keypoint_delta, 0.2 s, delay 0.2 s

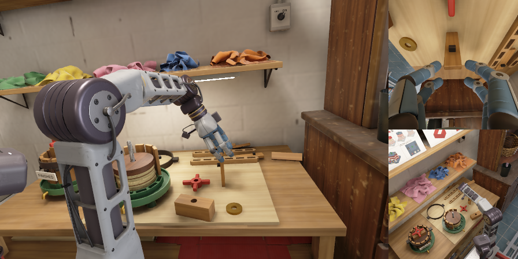R 71 319 709, 48 88 -4, 10 -1 99, 42, tips 18 -29 147, 18 29 147, -18 29 147, -18 -29 147. Base. Camera 458, -3 31 95, 99 11 0

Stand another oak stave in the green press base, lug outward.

R500500500502500529497500471t500511500i500486500m500486500r500514500
